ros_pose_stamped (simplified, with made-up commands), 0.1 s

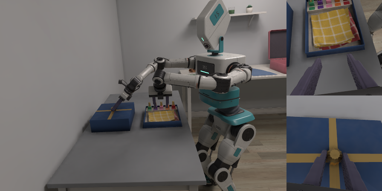R 748 -235 107, 59 -34 -73, -50 -87 0, 35. L 510 89 187, -21 -54 -82, -93 37 0, 60. Base. Camera 966 1265 648, -27 -92 -29, -95 31 -8
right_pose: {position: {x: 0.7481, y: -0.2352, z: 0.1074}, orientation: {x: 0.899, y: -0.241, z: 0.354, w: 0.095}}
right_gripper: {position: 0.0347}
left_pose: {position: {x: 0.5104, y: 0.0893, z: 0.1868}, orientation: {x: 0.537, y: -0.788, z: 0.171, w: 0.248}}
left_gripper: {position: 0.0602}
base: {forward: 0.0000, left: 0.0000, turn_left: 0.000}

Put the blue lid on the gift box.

right_pose: {position: {x: 0.7481, y: -0.2352, z: 0.1214}, orientation: {x: 0.899, y: -0.241, z: 0.354, w: 0.095}}
right_gripper: {position: 0.0248}
left_pose: {position: {x: 0.5105, y: 0.0892, z: 0.1868}, orientation: {x: 0.537, y: -0.788, z: 0.171, w: 0.249}}
base: {forward: 0.0002, left: 0.0001, turn_left: 0.000}
